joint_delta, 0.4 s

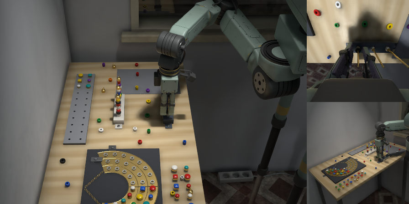R joints 75 100 -75 134 -72 93 -119, 557 -35 862, 1 0 -100, 0 -100 0, 27. Torso joints 581. Camera 652 953 1731, -4 -76 -65, -100 3 2

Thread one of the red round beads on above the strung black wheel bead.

R379526477408500495534500
